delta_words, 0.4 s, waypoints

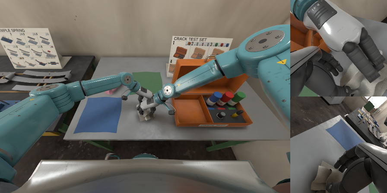R 9 534 262, -4 100 0, -100 -4 0, 36, tips 15 21 124, 21 72 125, 4 72 125. L 9 535 329, 3 100 -7, -100 3 0, 37, tips 15 -21 124, 21 -72 125, 4 -73 125. Base. Head 0 54. Camera 1399, 0 81 58, 100 0 0

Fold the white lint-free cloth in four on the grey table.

R right 9 up 39 near 2 cw 3 close 1t500500500i500500500m500500500 L left 12 up 38 near 4 ccw 4t500501500i500500500m500500500
